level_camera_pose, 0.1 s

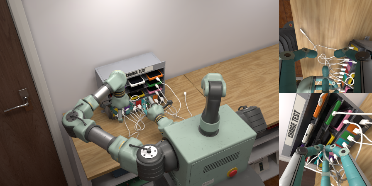R -2 1115 1210, -41 7 91, 2 100 -6, 1, tips 0 -14 145, 6 3 145, -3 3 146. L -128 1103 1091, 0 100 0, -86 0 51, 47, tips 0 32 133, 27 -16 132, -27 -16 132. Base. Camera 1253, -2 66 75, 100 3 0
R500779552459507591502600494001t500500500i500500500m500500500 L468776523500600500414500551047t500500500i500500500m500500500 B500500500

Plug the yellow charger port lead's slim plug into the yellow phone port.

R497786555459507591502600494050t500534474i462478455m539476452
